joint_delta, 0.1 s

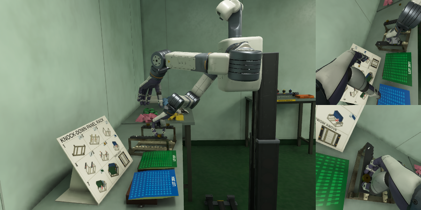R joints 38 6 -72 95 0 -102 89, 481 38 954, 0 1 -100, 93 -37 0, 23, tips 14 26 124, 24 64 124, 6 64 125, -10 43 56, -22 42 51. L joints 55 77 -51 116 96 -61 -17, 476 295 1174, 0 -1 -100, -64 77 -1, 96, tips 15 12 123, 21 -106 124, 4 -106 125, -13 -107 122, -28 -104 102. Torso joints 873. Base. Camera 357 1312 1336, 10 -98 -16, -99 -9 -5

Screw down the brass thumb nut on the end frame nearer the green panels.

R532591469565588674310510t500495500i500506501m500507500r500499502l500499502 L501499500500499499501500 B500500500
